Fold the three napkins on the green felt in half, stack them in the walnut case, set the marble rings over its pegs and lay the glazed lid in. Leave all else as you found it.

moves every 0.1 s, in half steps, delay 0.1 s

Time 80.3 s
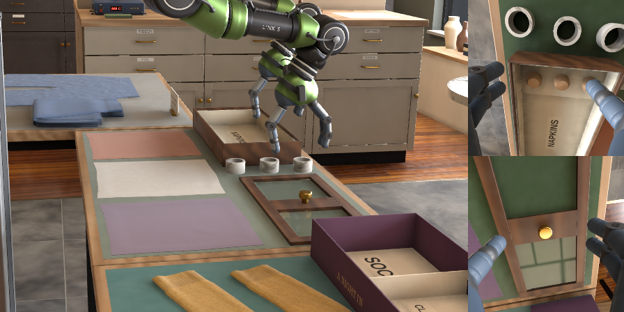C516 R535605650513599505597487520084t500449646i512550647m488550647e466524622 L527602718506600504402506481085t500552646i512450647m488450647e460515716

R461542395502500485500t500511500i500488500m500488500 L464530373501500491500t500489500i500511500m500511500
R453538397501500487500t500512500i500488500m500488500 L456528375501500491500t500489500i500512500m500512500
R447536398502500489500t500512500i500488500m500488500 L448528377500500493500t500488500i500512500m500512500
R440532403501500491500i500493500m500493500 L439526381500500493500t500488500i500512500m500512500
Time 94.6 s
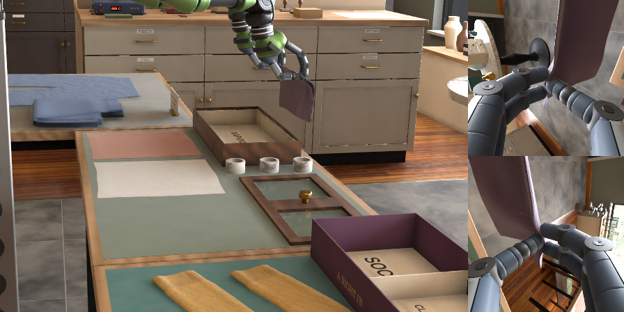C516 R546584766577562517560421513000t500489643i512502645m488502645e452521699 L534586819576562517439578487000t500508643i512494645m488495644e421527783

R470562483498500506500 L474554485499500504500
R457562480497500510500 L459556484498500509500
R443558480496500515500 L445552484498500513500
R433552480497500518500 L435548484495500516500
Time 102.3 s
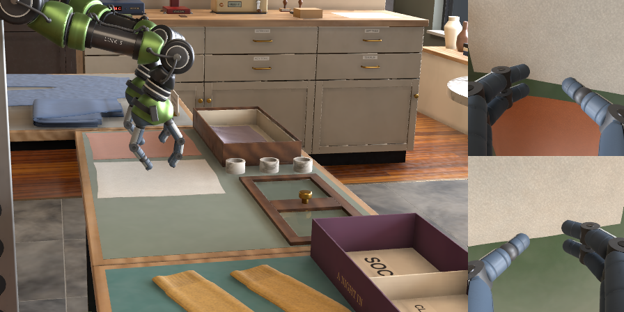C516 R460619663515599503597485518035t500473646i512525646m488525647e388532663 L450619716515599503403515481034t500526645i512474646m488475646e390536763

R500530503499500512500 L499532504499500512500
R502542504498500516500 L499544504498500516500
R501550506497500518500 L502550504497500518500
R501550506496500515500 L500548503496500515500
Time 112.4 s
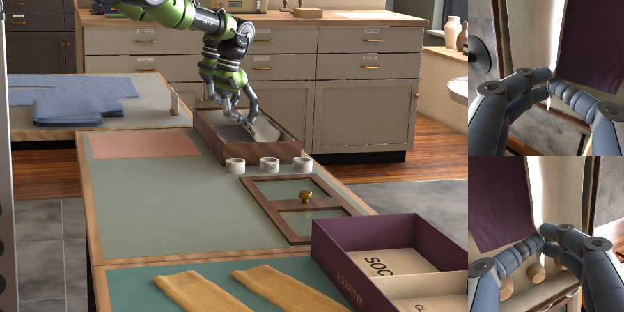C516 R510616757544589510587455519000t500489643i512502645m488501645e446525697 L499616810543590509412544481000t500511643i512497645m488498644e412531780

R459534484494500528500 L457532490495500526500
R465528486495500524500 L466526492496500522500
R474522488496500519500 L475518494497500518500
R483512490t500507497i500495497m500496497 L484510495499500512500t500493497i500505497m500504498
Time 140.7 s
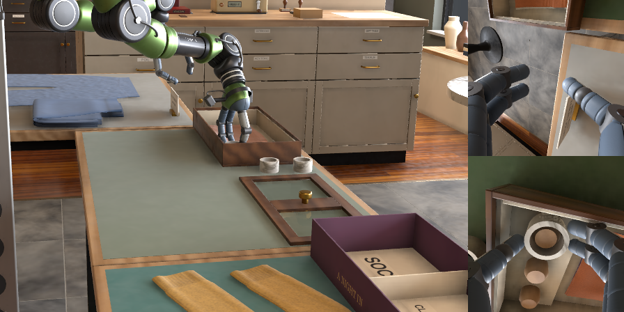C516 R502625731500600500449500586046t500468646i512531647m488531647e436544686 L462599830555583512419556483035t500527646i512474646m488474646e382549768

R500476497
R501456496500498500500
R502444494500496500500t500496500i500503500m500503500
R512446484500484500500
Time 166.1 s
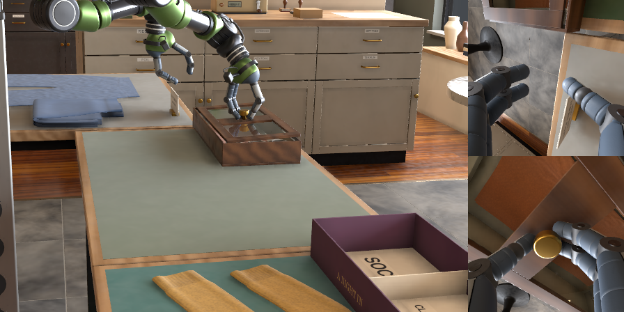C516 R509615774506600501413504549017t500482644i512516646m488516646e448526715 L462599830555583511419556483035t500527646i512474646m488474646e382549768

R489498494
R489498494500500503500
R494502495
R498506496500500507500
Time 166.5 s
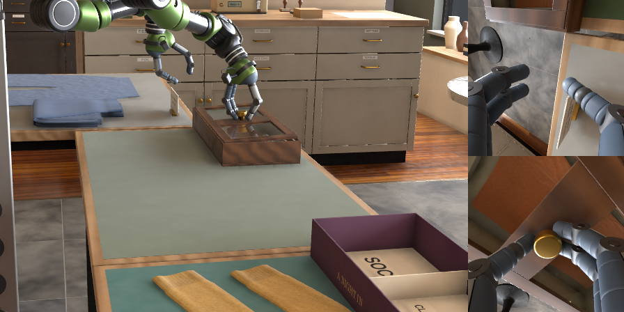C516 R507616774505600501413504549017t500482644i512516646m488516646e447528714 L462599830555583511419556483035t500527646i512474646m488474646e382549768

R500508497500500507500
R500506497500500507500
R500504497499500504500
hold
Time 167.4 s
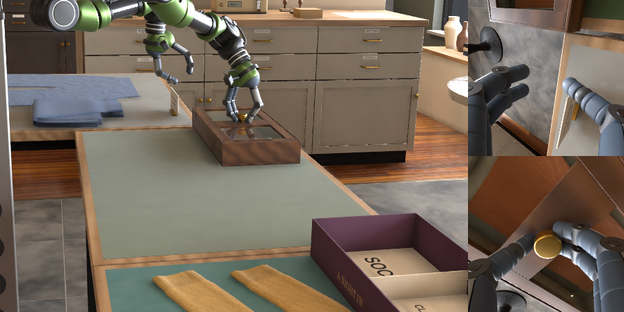C516 R508618774500600500413500549017t500482644i512516646m488516646e450524717 L462599830555583511419556483035t500527646i512474646m488474646e382549768

Rt500498500i500502500m500502500
R498502496t500496500i500503500m500503500
Rt500495500i500505500m500504500
Rt500491501i500510501m500510501
Rt500489501i500512501m500511501
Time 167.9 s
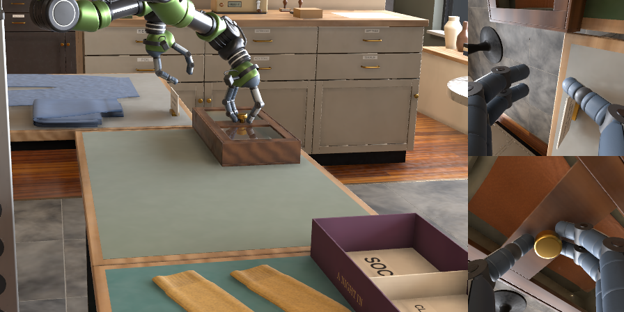C516 R508618774500600501413500549024t500478644i512519646m488519646e450524717 L462599830555583511419556483035t500527646i512474646m488474646e382549768

Rt500490501i500511501m500511501
Rt500492501i500509501m500509501
R498500496t500494501i500507501m500507501
R498494496t500501500i500499500m500499500
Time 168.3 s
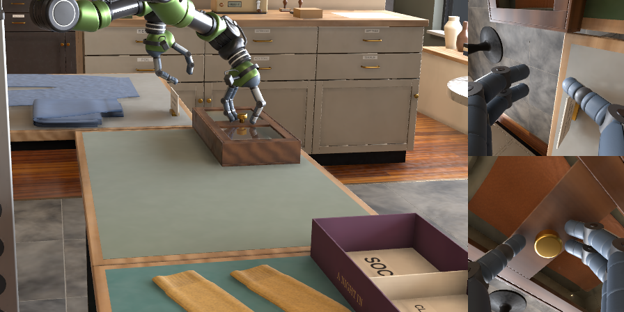C516 R508618774500600501413500549043t500469645i512529646m488529646e450524717 L462599830555583512419556483035t500527646i512474646m488474646e382549768

R496482495t500511498i500491499m500491499
R496464489t500520494i500484496m500484496
R492450477t500520494i500484496m500484496
R488448453t500495502i500504501m500504501
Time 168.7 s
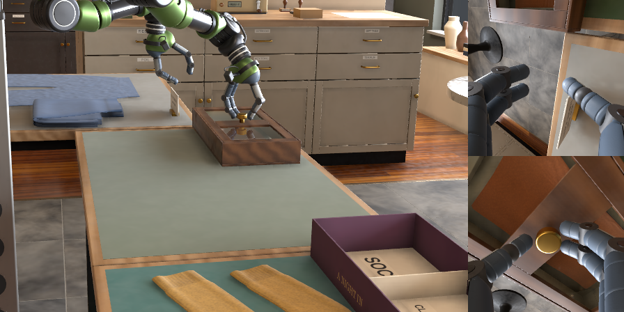C516 R508614773500600501413500549023t500481642i512520644m488521645e448527714 L462599830555583511419556483035t500527646i512474646m488474646e382549768

R483456427t500487505m500509503
R477470400t500486505m500510503
R475480384t500494501m500505501
R472486374499500502500t500499500
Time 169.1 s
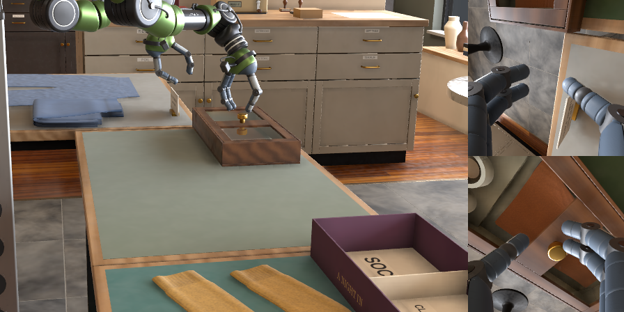C516 R505607763500600501413500549035t500473646i512525646m488526647e441537701 L462599830555583511419556483035t500527646i512474646m488474646e382549768

R472488371
R470488370
R470488370
R471488373
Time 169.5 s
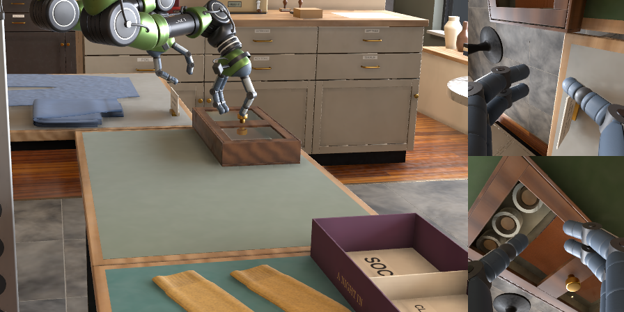C516 R500605738500600501413499549038t500472646i512526646m488527647e431545682 L462599830555583511419556483035t500527646i512474646m488474646e382549768

R471488373
R471488373
R471490376
R473490387
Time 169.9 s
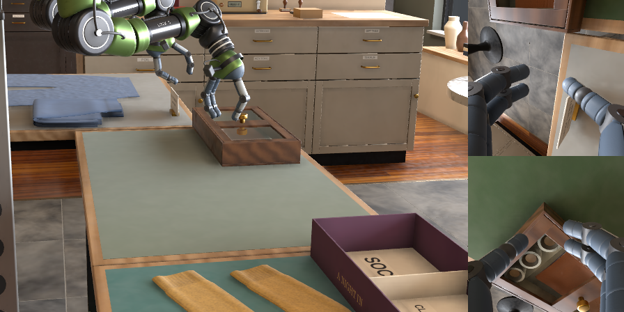C516 R495603716500600501413499549038t500472646i512526646m488527647e419548666 L462599830555583511419556483035t500527646i512474646m488474646e382549768

R476492402
R483492427
R489494452
R494496475
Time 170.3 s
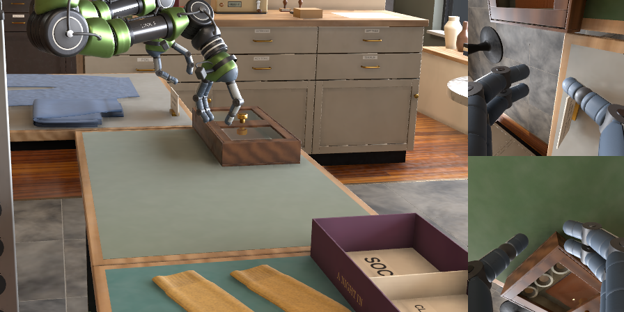C516 R491601700500600501413499549038t500472646i512526646m488527647e407548657 L462598830555583512419557483035t500527646i512474646m488474646e382549768

hold
hold
hold
hold
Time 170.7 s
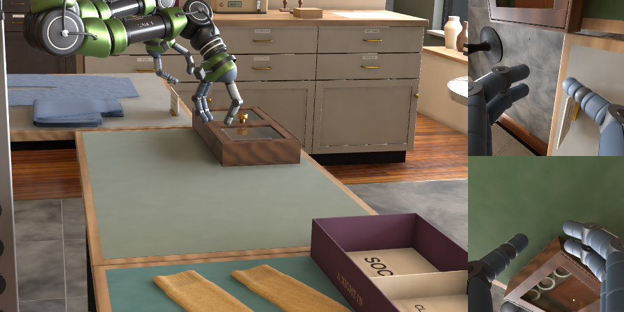C516 R491601698500600500413500549038t500472646i512526646m488527647e405548656 L462599830555583512419556483035t500527646i512474646m488474646e382549768

hold
hold
hold
hold
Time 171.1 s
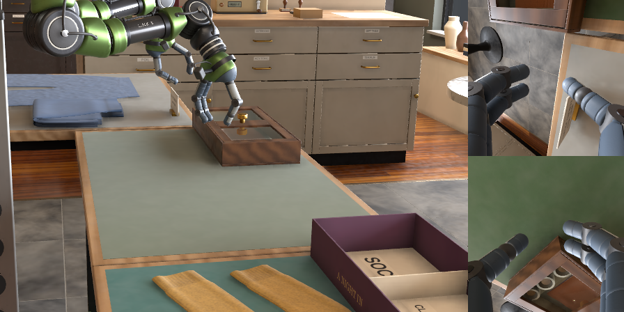C516 R491601698500600500413500549038t500472646i512526646m488527647e405548656 L462598830555583512419556483035t500527646i512474646m488474646e382549768

hold
hold
hold
hold
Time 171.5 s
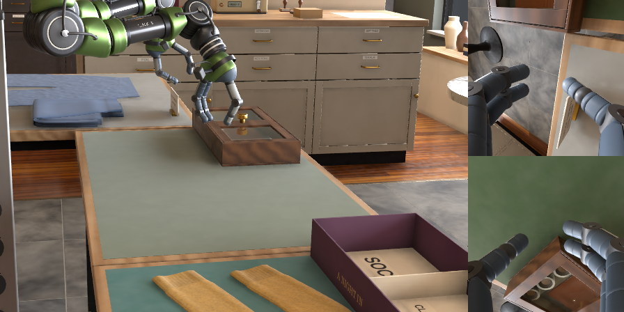C516 R491601698500600500413500549038t500472646i512526646m488527647e405548656 L462598830555583512419556483035t500527646i512474646m488474646e382549768

done
